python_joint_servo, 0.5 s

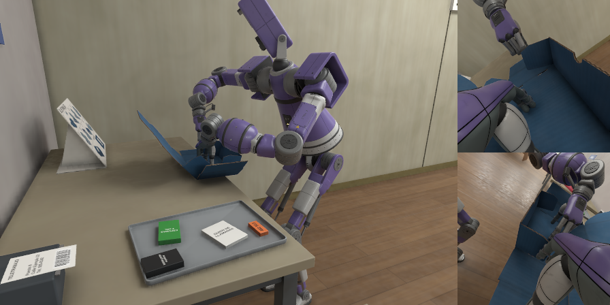R joints 88 95 -82 130 102 -44 -47, 324 -274 849, -2 -5 -100, 34 94 -6, 71, tips 15 -12 123, 15 105 124, 6 43 74, -10 40 66. L joints 76 18 -58 97 -108 76 141, 427 -71 817, 0 -2 -100, 17 98 -1, 84, tips 15 3 124, 24 -97 125, 6 -97 125, -10 -41 66. Torso joints 386. Base. Camera 1020 979 1230, -53 -80 -29, -83 56 -1
right.servo_j([1.529, 1.666, -1.423, 2.267, 1.789, -0.769, -0.826])
right.gripper.move(0.071)
right.move_thumb(0.015, -0.012, 0.123)
right.move_index(0.015, 0.105, 0.124)
right.move_middle(0.006, 0.043, 0.074)
right.move_ring(-0.010, 0.040, 0.066)
left.servo_j([1.320, 0.319, -1.013, 1.698, -1.879, 1.329, 2.464])
left.gripper.move(0.084)
left.move_thumb(0.015, 0.003, 0.124)
left.move_index(0.024, -0.097, 0.125)
left.move_middle(0.006, -0.097, 0.125)
left.move_ring(-0.010, -0.041, 0.066)
torso.move(0.386)
base.move(0.000, 0.000, 0.000)

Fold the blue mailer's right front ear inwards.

right.servo_j([1.493, 1.497, -1.403, 2.388, 1.453, -0.757, -0.408])
right.move_index(0.015, 0.107, 0.123)
left.servo_j([1.316, 0.314, -1.023, 1.681, -1.887, 1.329, 2.461])
left.gripper.move(0.088)
left.move_thumb(0.016, 0.002, 0.125)
left.move_index(0.024, -0.096, 0.125)
left.move_middle(0.005, -0.104, 0.126)
